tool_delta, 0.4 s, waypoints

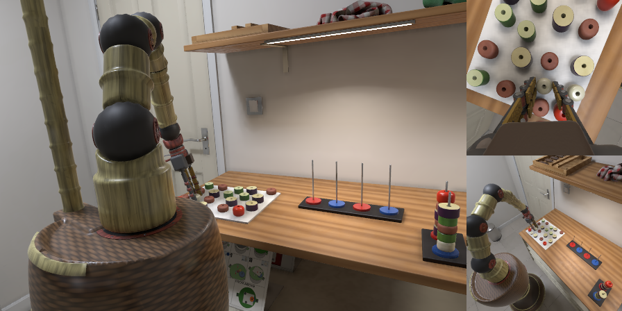R -192 443 1246, 26 97 -2, -11 1 -99, 38. Base. Camera 482, -2 23 97, 100 8 0

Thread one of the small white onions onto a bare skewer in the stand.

R502500496500500500497 B500500500
